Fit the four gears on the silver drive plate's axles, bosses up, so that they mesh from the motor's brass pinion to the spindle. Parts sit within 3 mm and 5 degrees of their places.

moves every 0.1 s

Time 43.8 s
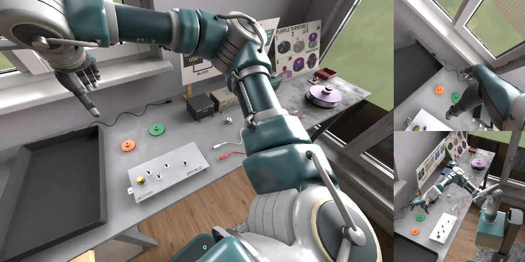C550 R438562329501600499441501581096t515488623i521606624m504606625r487607622l472604602e527535341

R500501498
hold
Ri501500500r500489501l500498501
Ri502500500m501500500r500458494l502476507
Rm502500500r502436467l506446496
Rm502500500r503447447l507438468
Ri501500500r502475452l504460454
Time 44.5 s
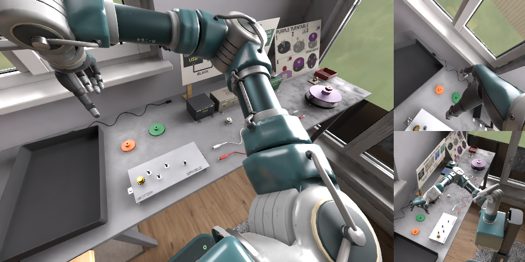C550 R438562329501600499441501581096t515488623i523606624m506606625r489544593l477552599e527535341

hold
Rl501500485
Ri500498501r500500498l501500494
R504502501t500506501i500491501m500494500l501500496
R510504504t500511501i500486501m500488500
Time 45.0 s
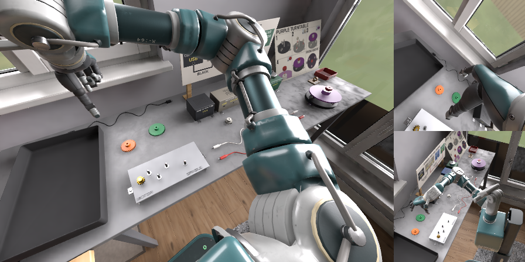C550 R438562329501600499441501581096t515489623i524603625m506605625r490540567l479539561e528535341

R523508510t500511501i500488500m500488500
R535513515t500512500i500490499m500488500
R546517520500501500500t500513500i500489500m500488500
R550518522500502500500t500513500i500488500m500488500
R551519523500504500500t500513500i500487500m500488500
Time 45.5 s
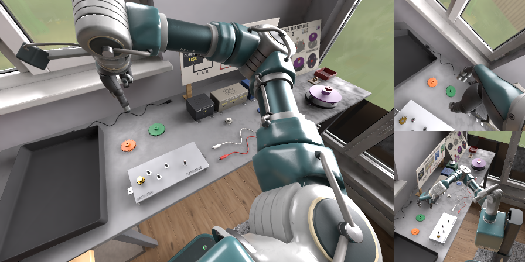C550 R456568337500600499442501581060t515508624i524582625m506585625r490540567l479539560e547542342

R550519523500506500500t500512500i500488500m500488500
R551520523500508499500t500510500i500495500m500488500
R551519523500508499500t500508500i500495500m500495500
R551519523500508500500t500502500m500496500
R551519523501509500500t500503500
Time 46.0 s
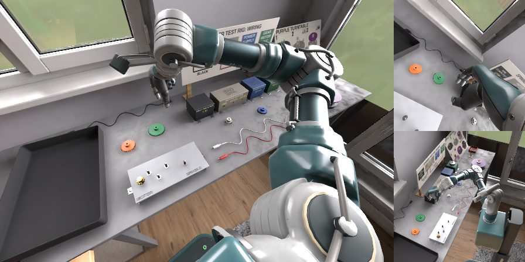C550 R481577350500600499452501588034t515522624i524571625m506572625r490540567l479539560e574550335

R551519523501510500500m500497500r500500499
R551519523500510499500t500508499i500496500m500495499r500500497l500500498
R551518524500510500500t500501500i500499500m500499500r500500499l501500500
R552519524500510500500i500501500l500500501
R552519523501510500500r500500501l500500501
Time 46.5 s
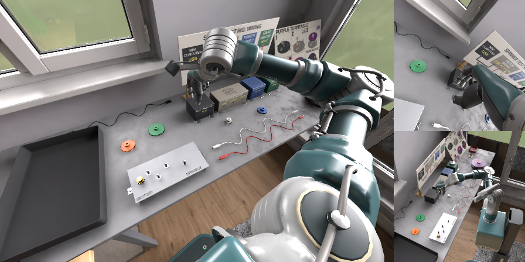C550 R507587362500600499468501595028t515526624i524568625m506569625r490540565l479539559e595555321

R551519523501510499500m500501500
R551518523500510500500
R551519523500511500500
R552519523501511500500
R551519523501510500500e516501477
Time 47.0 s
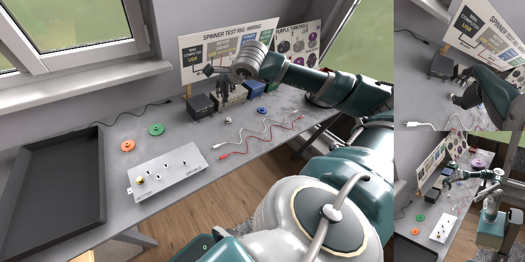C550 R532596374500600500485500599031t515524624i524570625m506570625r490540566l478539560e608555306

R551518523500510500500e514502480
R551518523500509500500e511502483
R551518523501509500500e508500486
R552519523501509500500
R551519523501508499500
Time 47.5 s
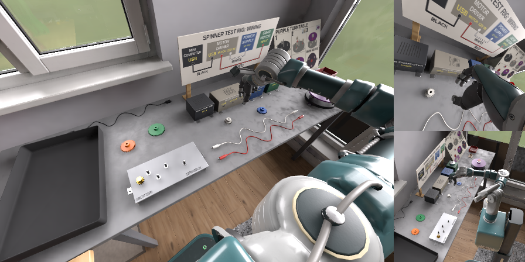C550 R558605387499600500501500600031t515524624i524570625m506570625r490540566l478539560e612555298

R551518523501508499500
R551518523500507500500
R551518523500505500500
R548521523501503500500
R544525520
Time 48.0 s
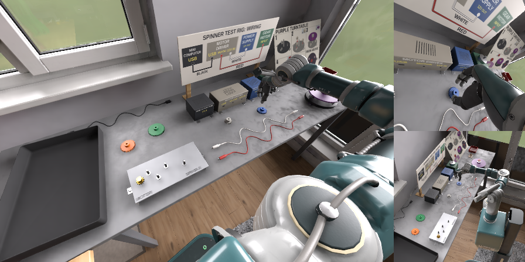C550 R583614399500600499511501599031t515524624i524570625m506570625r490540566l478539560e612554298

R532525514
R518522507
R505515502
hold
hold
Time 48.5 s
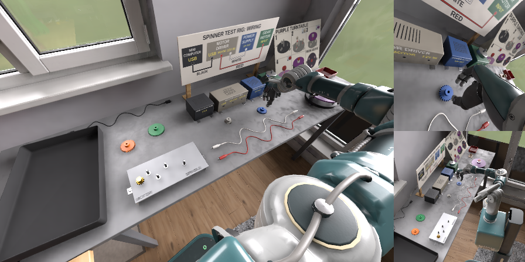C550 R592624403500600500511500599031t515524624i524570625m506570625r490540566l478539560e611554301

hold
R500500499
R499501499
R497506498e500504501
R495511497
R494516496
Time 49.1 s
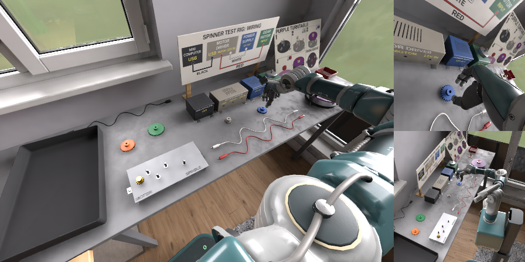C550 R592625403499600500511500599031t515524624i524570625m506570625r490540566l478539560e611555301

R494518496
R496517497
R498514498
R500512499
R499510499
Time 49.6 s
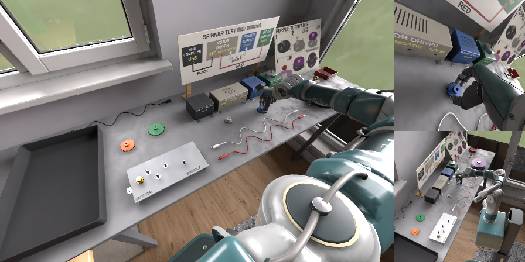C550 R590633402500600500511500599031t515524624i524570625m506570625r490540566l478539560e609555303

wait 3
Rm501501500
Rt500501500m501500500
Rt500505500i500496500m500496500
hold
R500501498t500501500i500496500
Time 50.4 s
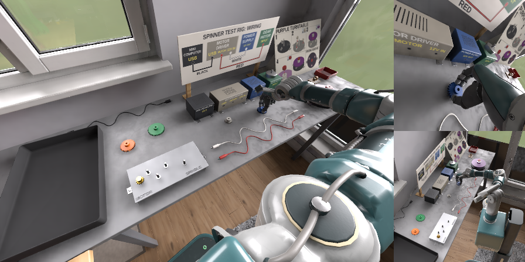C550 R590634403499600500511500599026t515525625i523567625m506567625r490540566l478539560e609555303

Ri500495500m500495500
Rm500496500
Ri500495500m500496500
Ri500495500m500495500
Ri500495500m500501500
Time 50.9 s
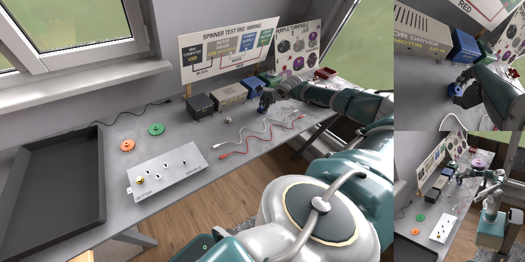C550 R590633403499600500511500599023t515524625i524561626m506562625r490540566l478539560e609555303

Rt500501500i500495500m500501500
Rt501507499i500499499m500498499
Rt501512497i499497498m500495498r500501498l501500498
Rt502518496i499494498m500492498r500500497
Ri499493498m500493498l501501497
R499501499t501516496i499494498m500494498r500500498l501500498
Rt501511498i499499499m500499499r500501500l501500500
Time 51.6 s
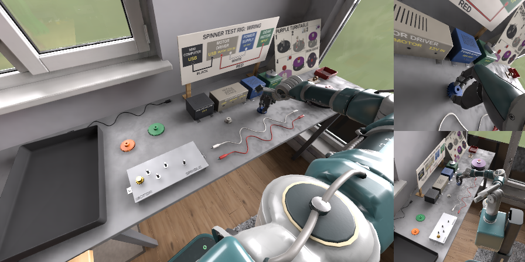C550 R590633403499600500511500599021t515525625i524560625m507561625r490540563l479540557e609555303

R499500499t500503499i500506500m500505500r500500502l500500502
R499498499t500499499i500509500m500509500l500500502
R499497499i500508500m500508500r500500502l500500502
R499495498t500497500r500500502
R500493498
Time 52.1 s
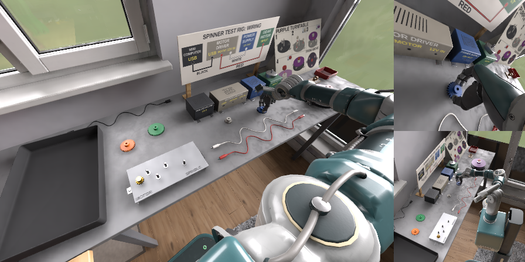C550 R590632402500600500511500599031t515524624i524570625m507570625r490540565l479539559e609555303

R500490498m499500500
R499488499m500499500
R499488499
R500489499
hold
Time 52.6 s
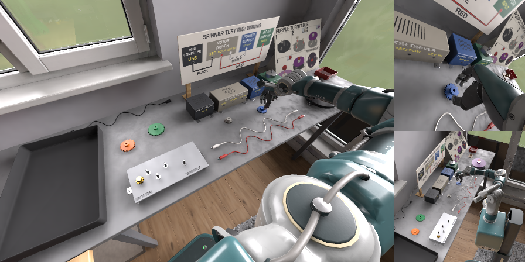C550 R590627403500600500511500599031t515524624i524570625m507570625r490540566l479539559e610554301

hold
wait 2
R499500498
R499502498
R498506499
R498511500
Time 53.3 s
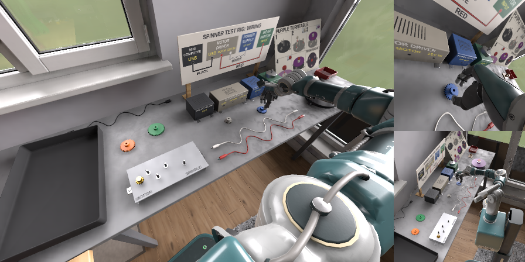C550 R590628403500600500511500599031t515524624i524570625m507570625r490540566l479539559e610554301

R498513499
R499513499
R499512499
R499510499
hold
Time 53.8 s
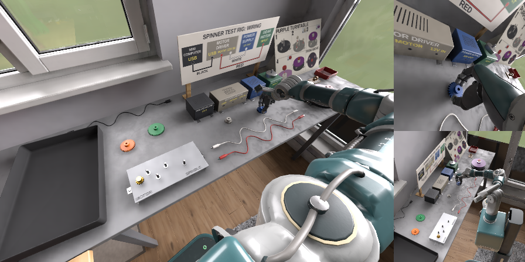C550 R590634403500600500511500599031t515524624i524570625m507569625r490540566l479539559e609555303

R500502498
hold
hold
Rt500503500i500497500m500497500
Rt500504500i500496500m500496500
R499501499t500504500i500496500
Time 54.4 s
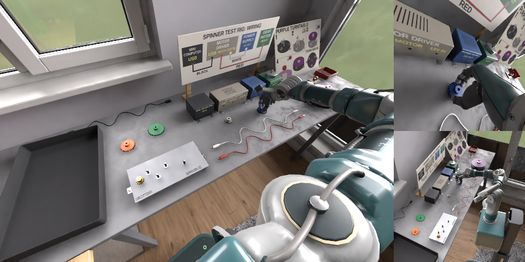C550 R590634403500600500511500599027t515525624i524568625m507567625r490540566l479539559e609555303

Rt500499500i500495500m500496500
Ri500495500m500496500
Ri500501500m500496500
Ri500502500m500496500
Rm500496500
Rt500505499i499496499m500499499r500500499
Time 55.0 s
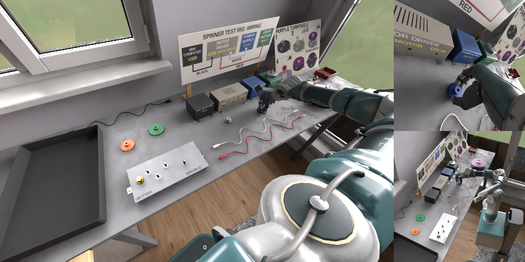C550 R590633403500600500511500599027t515523624i524567625m507561625r490540566l479539559e609555303

Rt501511498i499493499m499498499r500500497l500500498
Rt501517496i499491498m499495497
Rr500500497l501500497
Rm500493498r500500497
Rr500500497l501501498
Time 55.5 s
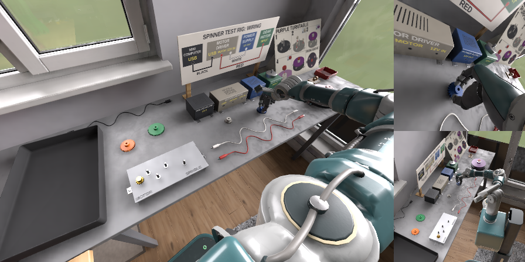C550 R590634403500600500511500599021t515526624i523562624m506562625r490540562l479539556e609555304

Ri499495499r500500497l500500498
Rr500500497l500500498
hold
Rr500501497l500501498
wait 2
R500500499t500510498i500497499m500496499l500500499
Rt500502500i500499500m500499500r500500501l500500501
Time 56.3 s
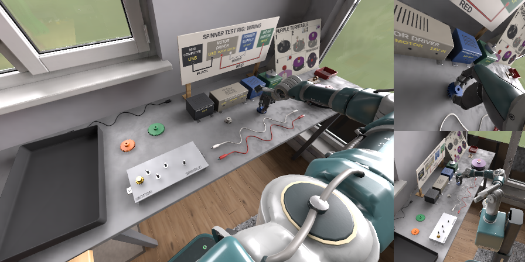C550 R590634403500600500511500599022t515525624i523561625m506562625r490541557l478541552e609555303

R500498499t500499500i500501500m500501500
R499497498t500499500i500502500m500502500
R499495498t500498500i500503500m500503500
R499493498t500497500i500507500m500507500r500500502l500500502
R500491499t500499500r500499504
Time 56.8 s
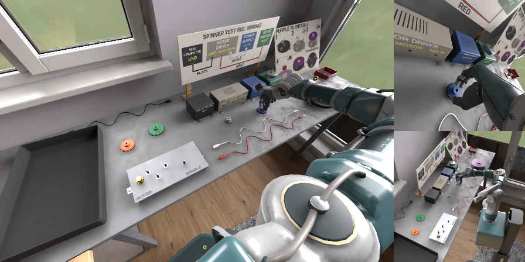C550 R590631402500600500511500599029t515523624i523566625m506567625r490541559l478541554e609555303

R500489499
R499488499t500501500i500502501r500500504l500500502
R499488498r499501504
R499492498
Rr500500502l500500502
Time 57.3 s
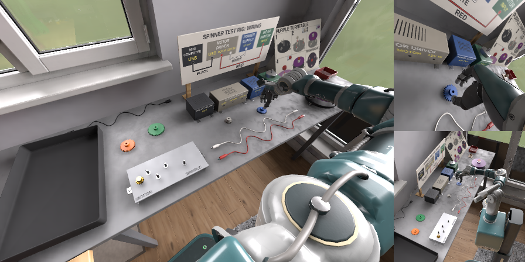C550 R590626402500600500511500599031t515523624i523570626m506570625r490541565l478541557e610554301

R500500499
hold
Rl500499501
R499503498l501498501
R499508497
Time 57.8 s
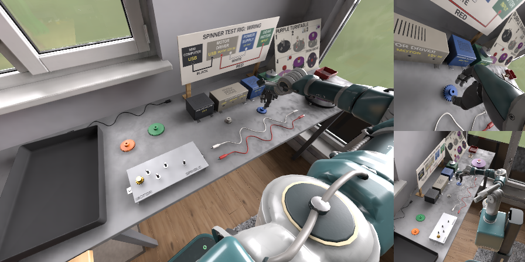C550 R590627402500600500511500599031t515523624i523570626m506570625r490540566l478539559e610554301

R498513497
R499514498
R499513499
R500512498
R499509498
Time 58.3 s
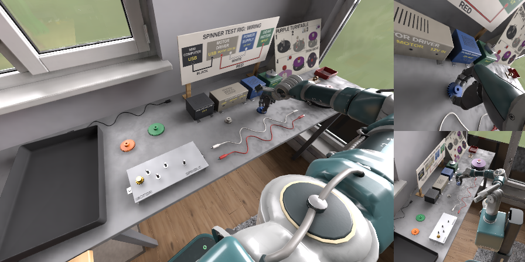C550 R590633402500600500511500599031t515523624i523570626m506570625r490540566l479539559e609554303

hold
hold
Rt500503500i500496500m500498501
Rt500505500i500494500m500496501
Rt500505500m500495500
Rt499500500i500494500m500494500
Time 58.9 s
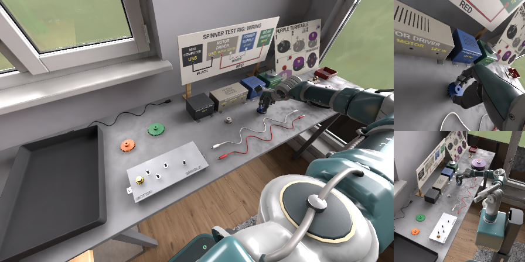C550 R590633402500600500511500599024t515526625i523564626m506566625r490540566l479539559e609554303

Rt500499500i500494500m500494500
Ri500494500m500499500
Ri500493500
Rt500506499i500497499m500498499
Rt501511498i500497498m500495498r500500498l500501499
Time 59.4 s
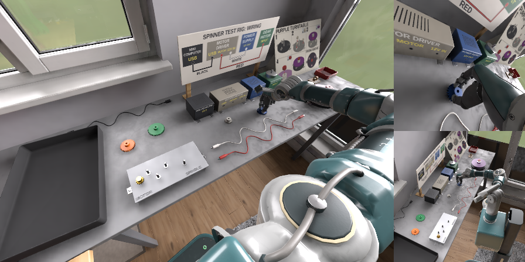C550 R590633402499600500511500599019t515526624i524557626m506562625r490540566l479539559e609554303

Rt501511498r500500497l501500497
Rt501510498i499495498m500495499
Rt501509498i499493498m500495499r500500497l501500497
Rt501510498m500494498r500500497
Rt501512497i498492498m500493498l500500498
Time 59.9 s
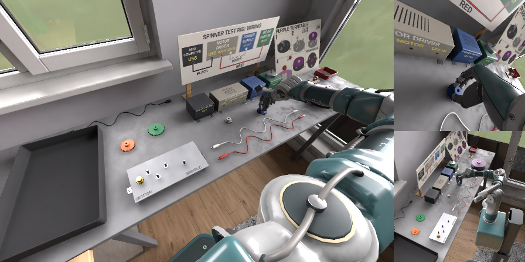C550 R590633402499600500511500599014t515529624i524557625m506560625r491540561l479539555e609554303

Rt501514496m500492497r500500497l500500498
Rl500500498
hold
Ri499492497r499501498l500501498
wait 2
R500494499i498493497r500501499l500501499
R500484499
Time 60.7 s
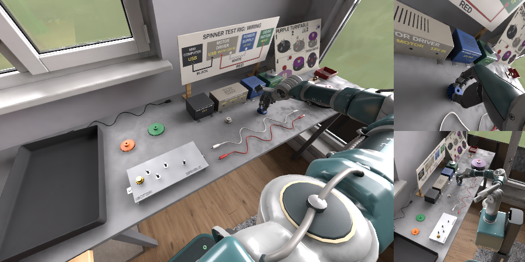C550 R590632402500600500511500599013t515529624i524556625m507560625r490541557l478541552e609554303

R499466499
R497453498i499494498r500501499l500501499
R492446495t500511497i499497499
R483450491t500510498i500499500m499493497r500501499
R467467485t500511497m499491496r500501499
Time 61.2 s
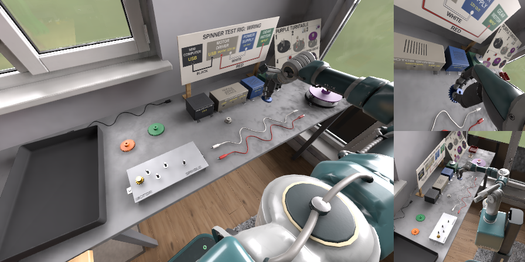C550 R585609400500600500511500599009t516532624i523552624m506560625r490542556l478542551e612552298

R452484480i500499500
R444496477t499510497i499498499
R443499476t499511497i499497499m500489495
R443501476
R444500476
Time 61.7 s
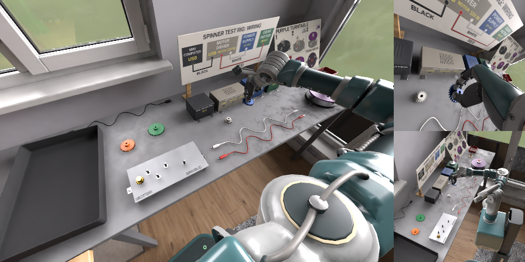C550 R558607389500600501511499599008t516532624i522550623m507560625r490543556l478542550e611552300

R445500475
R445501473
R445502470499498500500
R447501469499495500500
R449502467499492500500
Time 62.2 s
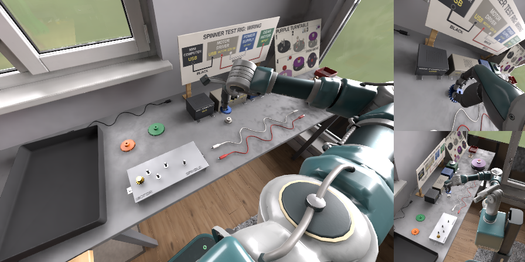C550 R532607375500600500507500600008t516532624i522550623m507560625r490543556l478542550e605555310

R450502465500490500500e484504520
R450503464500489500500e483503521
R450503463500488500500t498510497
R451504462500487500500t498509498i501501501m498490496
R453504461500487500500t497504499i501503501m499492497
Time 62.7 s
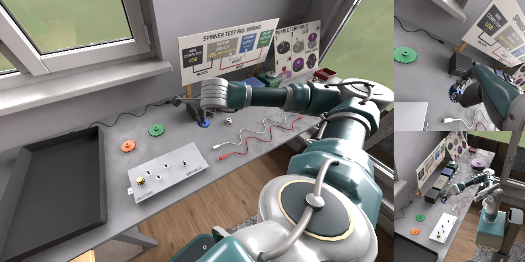C550 R508610357500600500487500599008t516531624i523550624m506559625r490543556l478542550e595560321

R454503460500487500500t498504499m499494497r500500501l500500501e472499525
R454503460500487500500m500494497e466491527
R454503460500487500500l501499502e461494526
R454505458499487499500r500500501e456503526
R455505457499488500500e452505524
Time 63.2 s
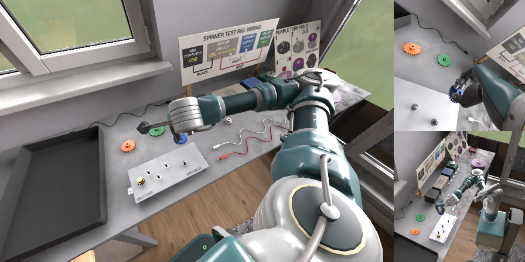C550 R485611337501600500466500594011t515530624i523553624m507559625r490542557l479541552e577560334

R456505458500490500500e448504523
R458504459500493500500t499508498i500499500
R461503461500495500500t499506499i500500501
R470503469
R481503479t499507498i500500499
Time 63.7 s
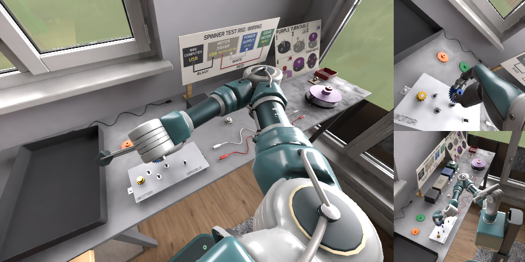C550 R467612320500600500457500590011t515530625i523553625m507559625r490542558l479541552e549563343

R492502490i500500499
R497501496t500506499
hold
hold
Rt499506498
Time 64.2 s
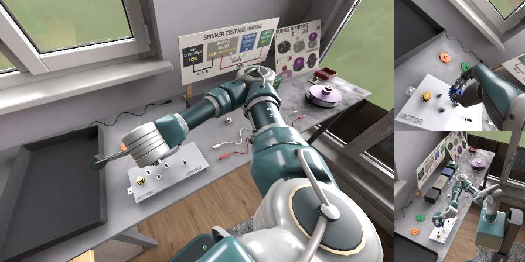C550 R466612318500600500457500590011t515530625i523553624m507559625r490542558l479541552e545563344

hold
R500501498
hold
hold
hold
R496502493
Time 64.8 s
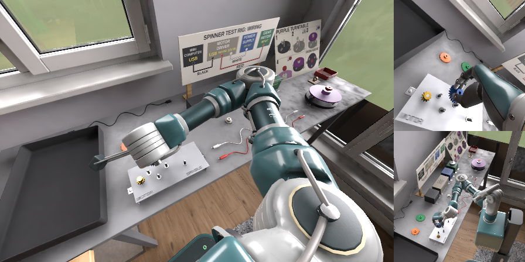C550 R466612318500600500457500590011t515530624i523553624m507559625r490542558l479541552e544563344

R492503487
R487509481
R487514481
R491517486
R497515494
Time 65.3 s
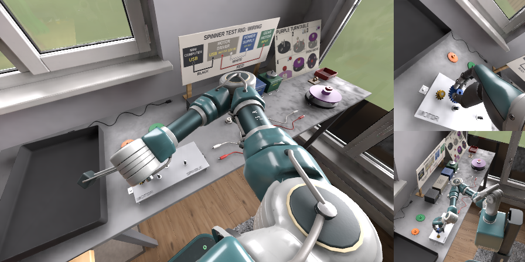C550 R461617311500600500457500590011t515530624i523553624m507559625r490542558l479541552e534567344

R500513498
R501510499
R500507499t499508498m499493497
Rt499509498i500499500l500501499
Rt499510498m499492497r499500499
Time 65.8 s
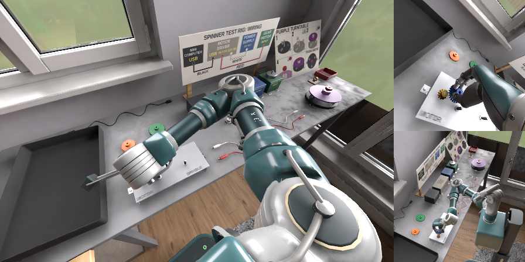C550 R461620311500600500457500590010t516531624i523552624m506559625r490542557l479541552e534569343

Rt499511497i499498499m500491496
Rt498512497i499498499m500490496
R501504499i499498499r500501499
R501508499
R501512499m499489495
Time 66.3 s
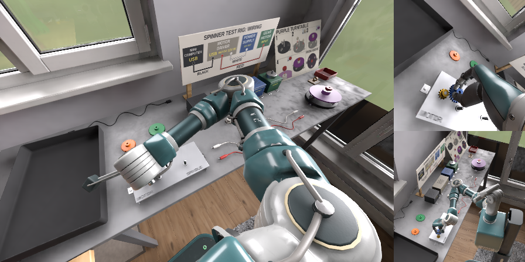C550 R461622311500600500457500590008t517532624i522551623m507559625r490543556l478542551e534570343

R501514499
R502512499
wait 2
Rt495511497m499490496
hold
Rt496508498i500499500m499492497
R502504499t499503499m500497499
Rt500499500i500501500m501500500
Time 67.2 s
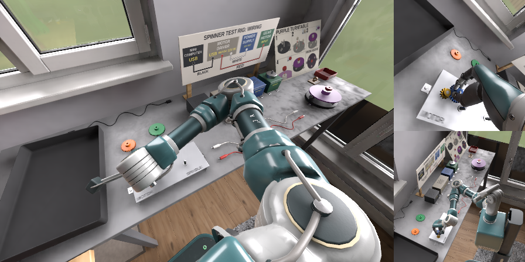C550 R461624311499600500457500590008t518532624i522551624m506560625r490543556l478542551e534571343

R502503499t500498500i500502500m501501500
R501502499t500498500i500503500m500502500
R501499499t499497500i500503500m500502500
R501495499t498493500i500508501m500506500r500499501l500499501
R501486500t497491500i501515501m500508500r500500503l500500503
